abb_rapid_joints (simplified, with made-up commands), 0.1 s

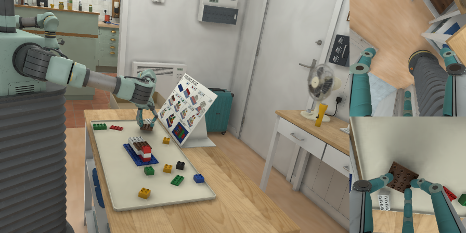R joints 73 35 -79 81 -139 108 62, 567 -224 47, 0 0 -100, -63 78 0, 34, tips 0 -44 147, 13 8 146, -13 8 146. L joints 105 72 -93 110 -124 122 -49, 417 409 229, 0 0 -100, 70 -71 0, 142, tips 0 82 147, 71 -41 147, -71 -41 147. Torso joints 362. Base. Camera -472 -1247 648, 73 58 -35, 65 -75 12
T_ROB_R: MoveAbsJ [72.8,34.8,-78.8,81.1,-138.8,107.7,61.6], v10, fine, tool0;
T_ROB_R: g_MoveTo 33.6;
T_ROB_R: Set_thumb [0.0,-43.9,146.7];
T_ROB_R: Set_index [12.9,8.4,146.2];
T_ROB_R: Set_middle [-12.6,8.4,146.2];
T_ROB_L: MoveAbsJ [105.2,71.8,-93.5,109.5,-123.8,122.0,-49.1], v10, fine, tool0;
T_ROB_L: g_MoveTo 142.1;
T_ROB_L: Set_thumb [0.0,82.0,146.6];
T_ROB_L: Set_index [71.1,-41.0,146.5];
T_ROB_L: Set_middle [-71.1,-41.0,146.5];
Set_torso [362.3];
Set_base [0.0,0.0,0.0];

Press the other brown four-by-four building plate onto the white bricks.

T_ROB_R: MoveAbsJ [76.1,41.9,-79.6,92.2,-136.8,111.3,58.5], v500, fine, tool0;
T_ROB_R: g_MoveTo 19.0;
T_ROB_R: Set_thumb [0.0,-23.9,141.7];
T_ROB_R: Set_index [-7.1,-4.6,133.2];
T_ROB_R: Set_middle [7.4,-4.6,133.2];
T_ROB_L: MoveAbsJ [105.2,71.9,-93.5,109.7,-123.8,122.0,-49.0], v10, fine, tool0;
